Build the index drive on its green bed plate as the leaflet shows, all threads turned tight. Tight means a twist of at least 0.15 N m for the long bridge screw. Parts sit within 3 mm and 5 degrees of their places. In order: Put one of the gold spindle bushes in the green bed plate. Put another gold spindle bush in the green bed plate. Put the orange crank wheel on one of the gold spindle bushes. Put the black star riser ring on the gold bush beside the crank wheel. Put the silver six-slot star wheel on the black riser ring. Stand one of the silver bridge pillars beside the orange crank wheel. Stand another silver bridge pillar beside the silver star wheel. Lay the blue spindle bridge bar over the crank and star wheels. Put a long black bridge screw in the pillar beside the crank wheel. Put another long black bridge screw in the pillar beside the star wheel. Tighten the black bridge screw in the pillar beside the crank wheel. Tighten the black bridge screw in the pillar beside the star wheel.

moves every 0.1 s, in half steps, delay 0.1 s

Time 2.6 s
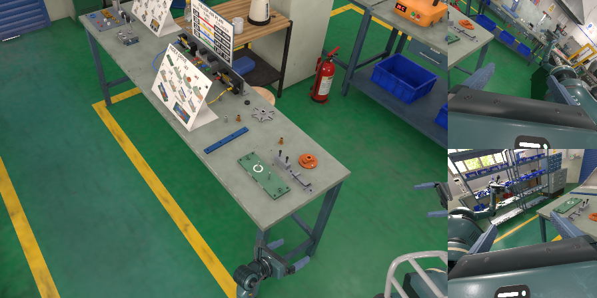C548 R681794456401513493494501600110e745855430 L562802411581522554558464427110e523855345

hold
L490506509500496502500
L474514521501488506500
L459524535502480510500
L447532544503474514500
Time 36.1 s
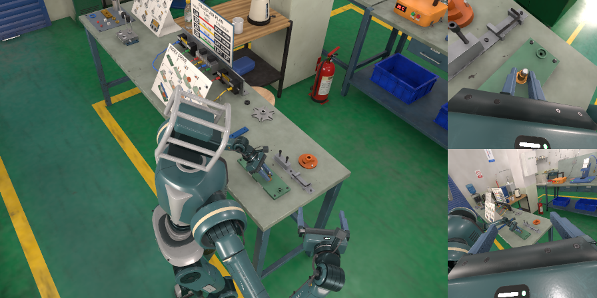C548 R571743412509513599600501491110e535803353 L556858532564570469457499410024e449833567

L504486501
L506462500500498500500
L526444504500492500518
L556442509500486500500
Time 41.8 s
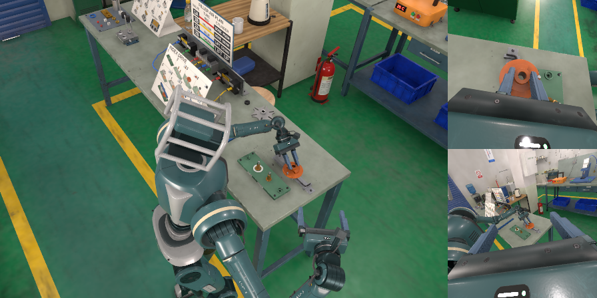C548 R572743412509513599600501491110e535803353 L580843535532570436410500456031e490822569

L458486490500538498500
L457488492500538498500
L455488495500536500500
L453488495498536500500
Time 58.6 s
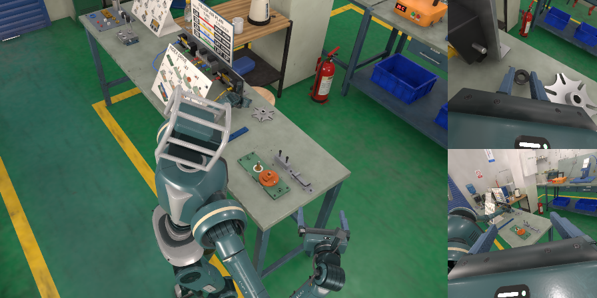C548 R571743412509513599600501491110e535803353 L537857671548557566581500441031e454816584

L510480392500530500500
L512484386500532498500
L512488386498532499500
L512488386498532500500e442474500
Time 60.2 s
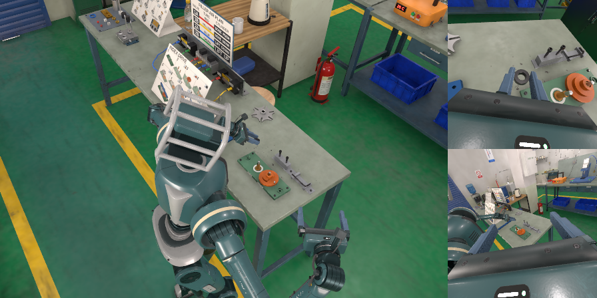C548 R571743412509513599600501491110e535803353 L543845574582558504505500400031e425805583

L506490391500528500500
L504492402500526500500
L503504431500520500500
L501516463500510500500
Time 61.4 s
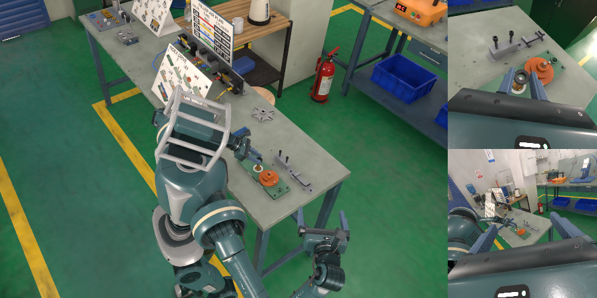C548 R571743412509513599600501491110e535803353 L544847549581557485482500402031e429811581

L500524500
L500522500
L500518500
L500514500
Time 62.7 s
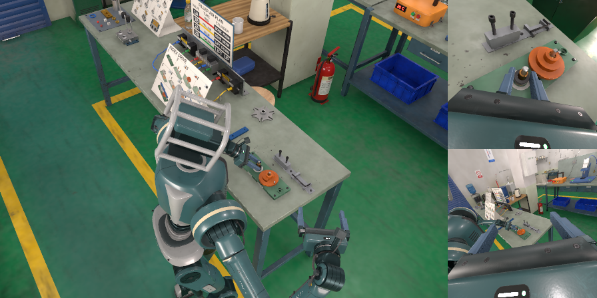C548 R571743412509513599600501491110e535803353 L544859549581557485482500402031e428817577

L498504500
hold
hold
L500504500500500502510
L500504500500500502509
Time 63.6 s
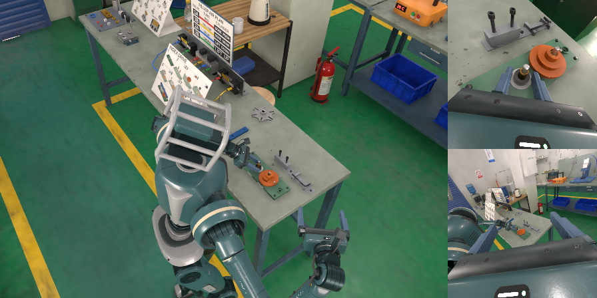C548 R571743412509513599600501491110e535803353 L544859549580557485482500402040e428816577

L473450532500494500507e474438529
L469450564500488500500e465430523
L473464591500482500509e462440512
L481484606500478500500e471454507
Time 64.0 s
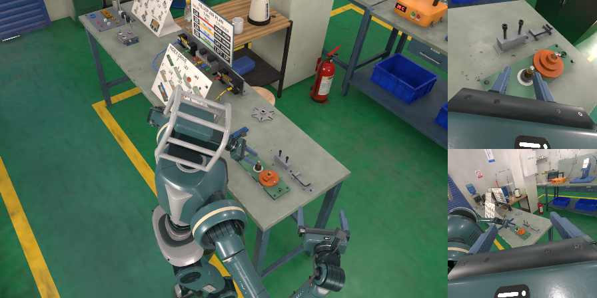C548 R571743412509513599600501491110e535803353 L538849559581558490488500401051e421802582

L488498616500476500503e483464506
L490502618500476500500e492470508
L495502619502476500500e500478508
L501502617502476500500e511484512
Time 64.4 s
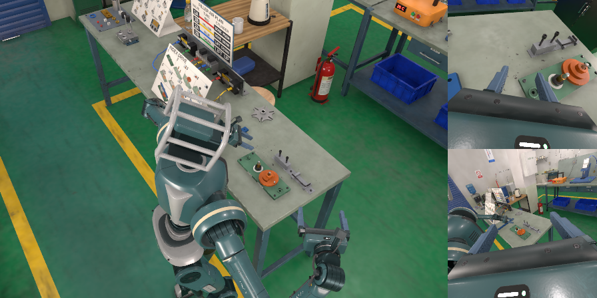C548 R571743412509513599600501491110e535803353 L536849583581558504505499400057e419795584

L509502617500476500503
L517502615500476500500
L523502616500476500500
L529502614500476500500
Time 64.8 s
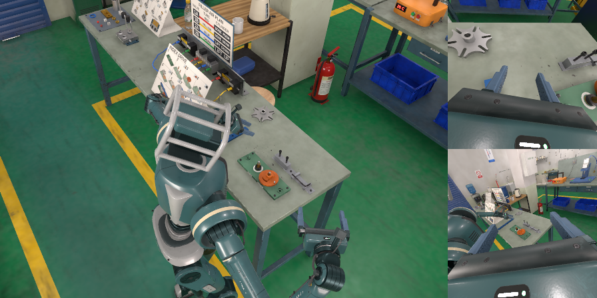C548 R571743412509513599600501491110e535803353 L539849608580558518522499403060e426793588

L535502613502476500500
L540502610502476500500
L540504601500476500500
L538504594500478500500
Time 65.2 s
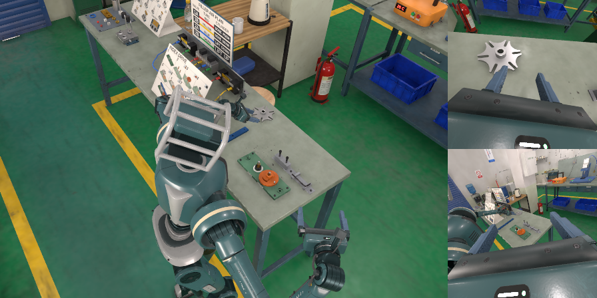C548 R571743412509513599600501491110e535803353 L546850632576557532539500408060e438802589

L531504575500484502500
L521502550500490502500
L513502526500494500500
L504502509
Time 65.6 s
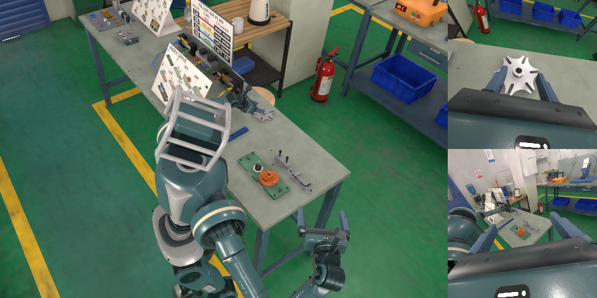C548 R572743412509513599600501491110e535803353 L552850646571558539548500412060e448807588

hold
hold
L510518506500498500489
L519538512500498500484
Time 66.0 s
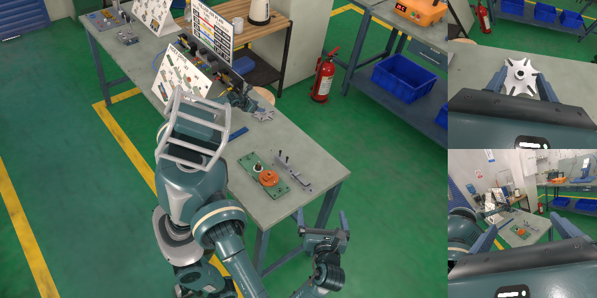C548 R571743412509513599600501491110e535803353 L553851648571558540549500413059e450809588

L526548514
L524544513
L517532508
L510518506
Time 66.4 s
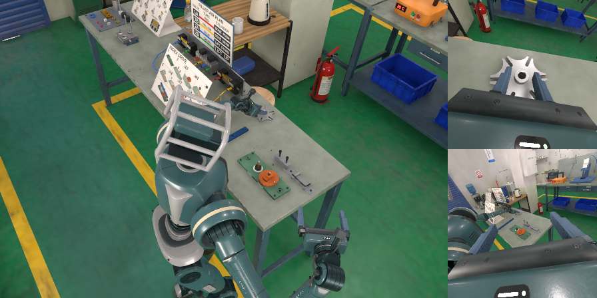C548 R572743412509513599600501491110e535803353 L558860650571558540549500413044e459813586

L503506503
hold
hold
L500500500500500500460
L500500500500500500460
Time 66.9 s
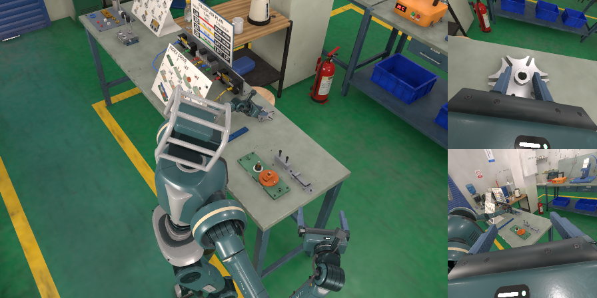C548 R571743412509513599600501491110e535803353 L558861650571558541550500413044e460813586

L500500500500500500460
L500500500500500500467
hold
hold
hold
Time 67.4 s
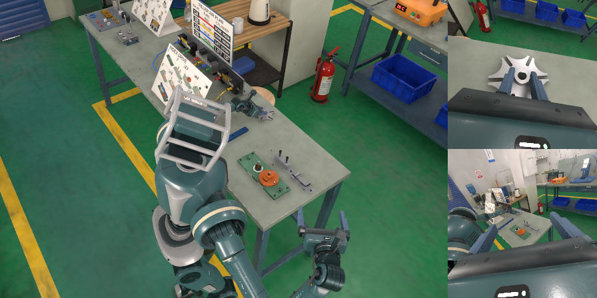C548 R571743412509513599600501491110e535803353 L558861650571558540550500413031e460813585

hold
L498476492500502500500
L497452478500504500500
L495440446501510498500
L492450409501518498500
L489466389501522498500
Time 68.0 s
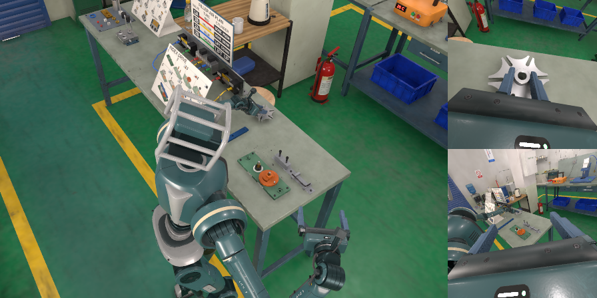C548 R572743412509513599600501491110e535803353 L557854642573558536545500411031e449810587

L488474386501524498500
L487478384500524498500
L489476383500524498500
L489476383500524498500
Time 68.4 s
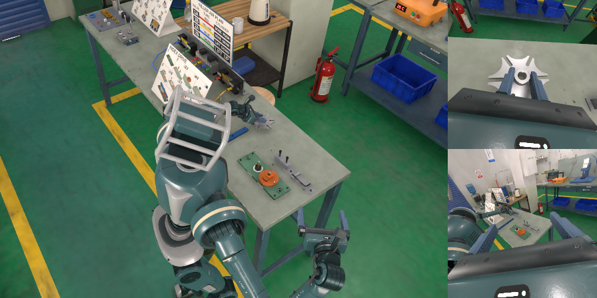C548 R572743412509513599600501491110e535803353 L554850618578558524529500404031e438805588

L487478384501524498500e468474502
L487478384501524498500e473478501
L487476382500524498500e479484499
L487476382500524498500e483492496
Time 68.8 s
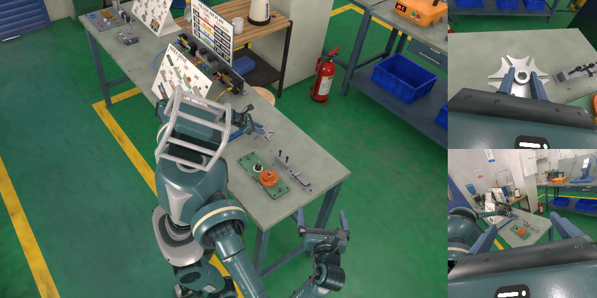C548 R572743412509513599600501491110e535803353 L550846593581558510513500401031e432801588

L485478382500524498500e486498495
L485478382501524498500e492504494
L485480384500524498500e498512492
L487480390500522498500e502516493
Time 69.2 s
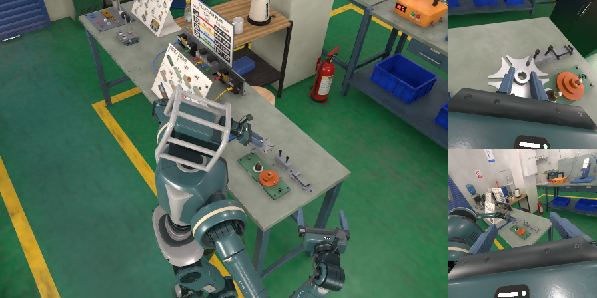C548 R572743412509513599600501491110e535803353 L547842568581558496496500400031e429802586

L487484400500520498500e504520493
L490496428500514498500e504522491
L494512460500508498500e501520489
L498514484
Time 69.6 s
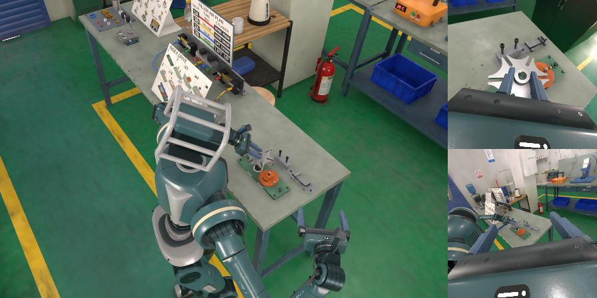C548 R572743412509513599600501491110e535803353 L544841550580558486484500401031e430807584

L499506496
hold
hold
hold
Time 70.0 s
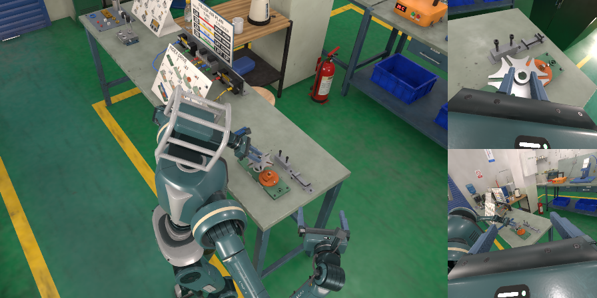C548 R572743412509513599600501491110e535803353 L544843549580558486483500401031e430808584

L500498500500502500500
L500502500
L500510500
L500518498
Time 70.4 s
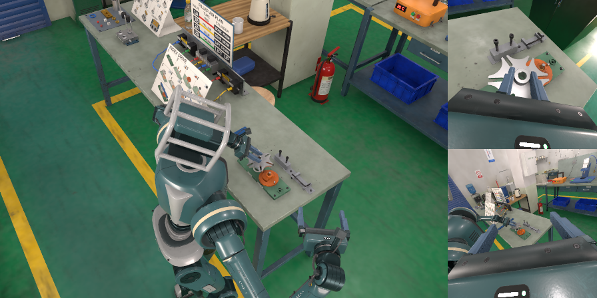C548 R572743412509513599600501491110e535803353 L544844549580558485482500402031e430808584

L498520499
L498518500
L500516500
L500512500
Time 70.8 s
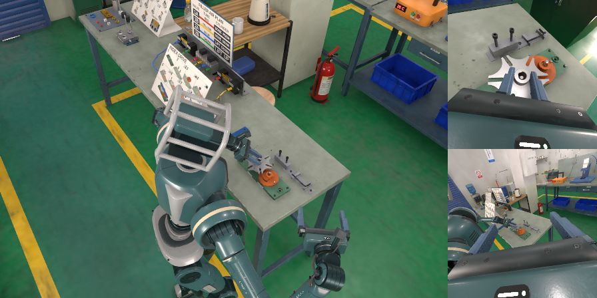C548 R572743412509513599600501491110e535803353 L544849549580558485482500402031e430810582

hold
L498500500
hold
hold
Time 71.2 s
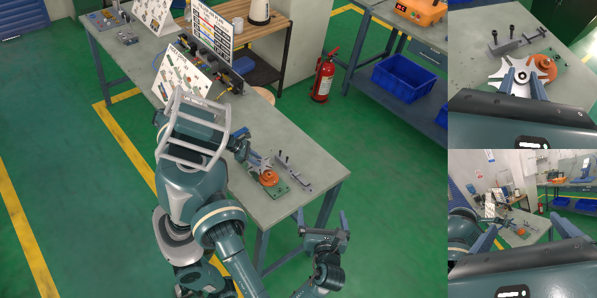C548 R572743412509513599600501491110e535803353 L544850549580558485482500402031e430811582

L500500498
L500502498
L500504500
L498504500
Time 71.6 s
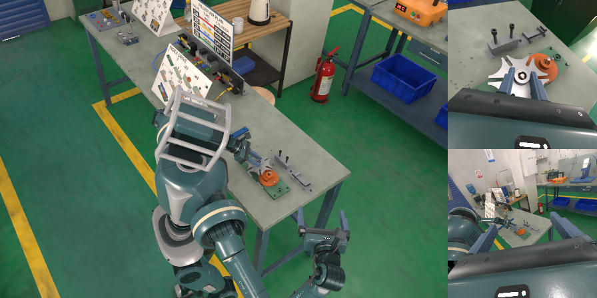C548 R572743412509513599600501491110e535803353 L544851549580558485482500402031e430811581

L498502500500498498500
hold
L500498500500502500500
L500498500500504500500
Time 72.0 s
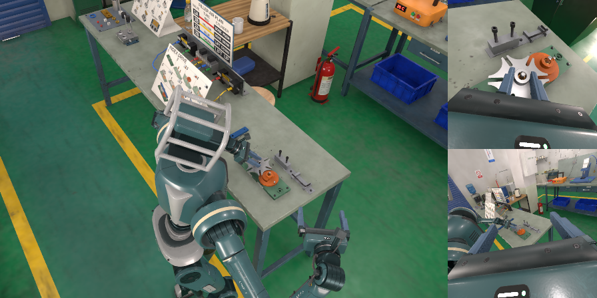C548 R572743412509513599600501491110e535803353 L544852549580558485482499402031e429812581

L500500500
L500504498500498498500
L500506498
L498506500
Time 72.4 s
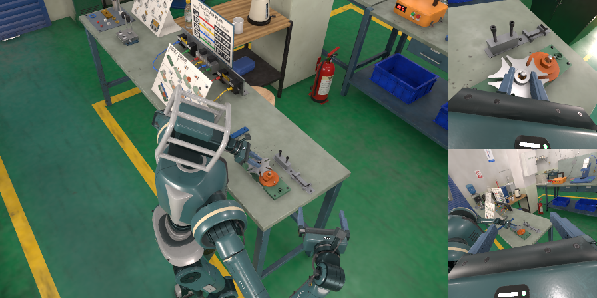C548 R572743412509513599600501491110e535803353 L544853549580557485482499402031e429813580

hold
L500500500
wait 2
L500502500500500502510
L500502500500500502509
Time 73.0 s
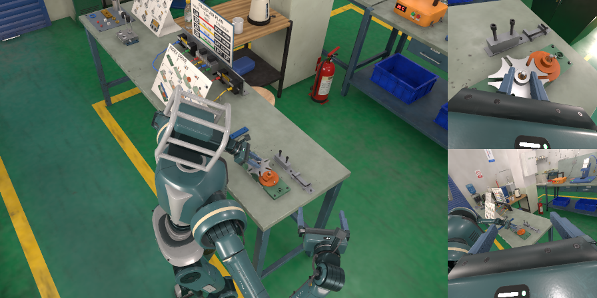C548 R571743412509513599600501491110e535803353 L544854549581557485482499402031e429813580

hold
hold
L494492501
L486472501
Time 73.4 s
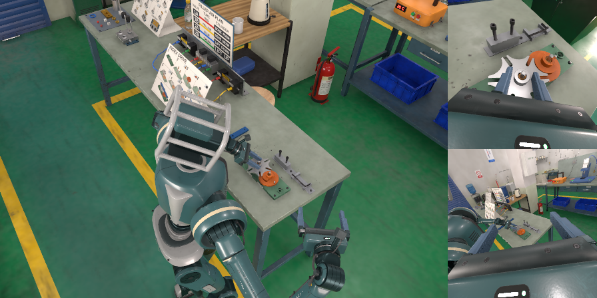C548 R571743412509513599600501491110e535803353 L544854549580558485482499402040e429812581

L478456503
L472448505e479438524
L472454505500500500504
L474470502
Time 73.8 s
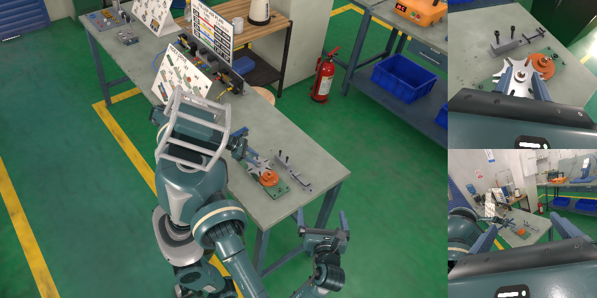C548 R571743412509513599600501491110e535803353 L539844550580558485482499402040e425801585

L482486502
hold
L500498500
hold
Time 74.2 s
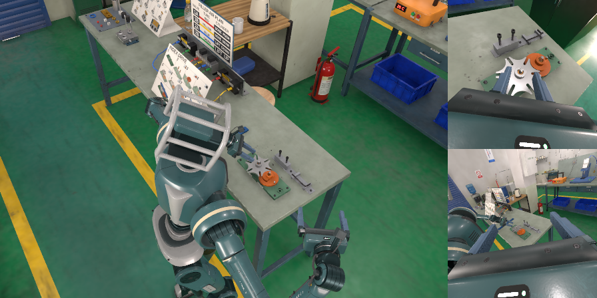C548 R571743412509513599600501491110e535803353 L536841550580558485482499402044e423797585

hold
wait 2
B500501503
B500505512
B501510525
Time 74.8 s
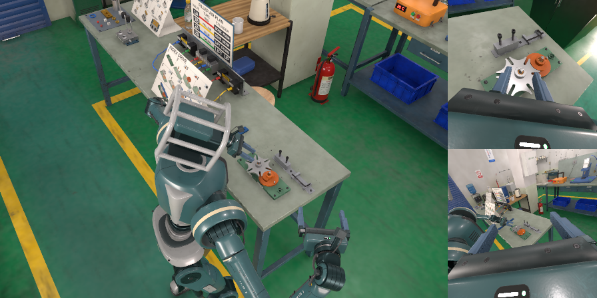C548 R572743414507512599600501493110e536803354 L535841552580558486484500401044e421797586

B501515538
B501520549
B500524559
B500528567
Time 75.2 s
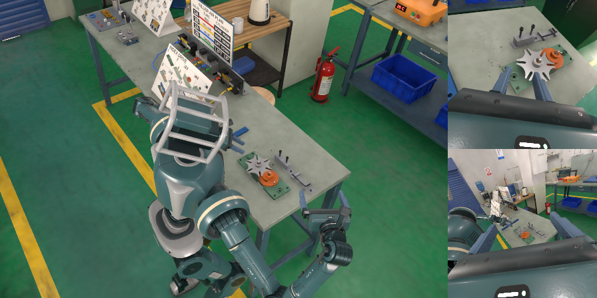C548 R575743436494513599600501506110e548803373 L519841568581558497497499400044e402797586

B501530572
B501531576
B500531577
B500531576
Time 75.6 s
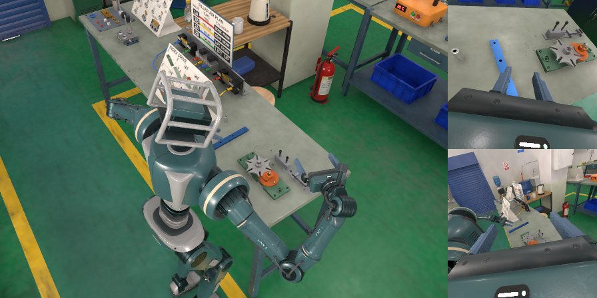C548 R573743474472513595596501528110e560803405 L489841590580558515519499402044e371797581

B500529573
B500527567
B500524559
B501520549
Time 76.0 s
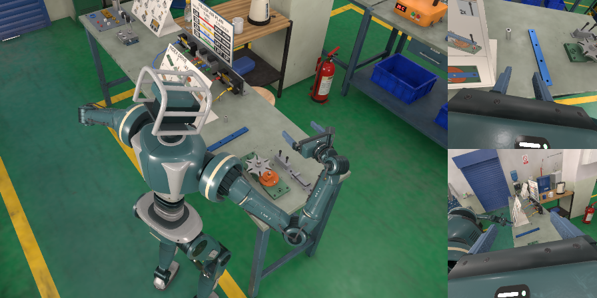C548 R563743506453513587588501547110e565803436 L458841603575558531539499408044e344797570

B501515538
B501510526
B500505513
B501502507
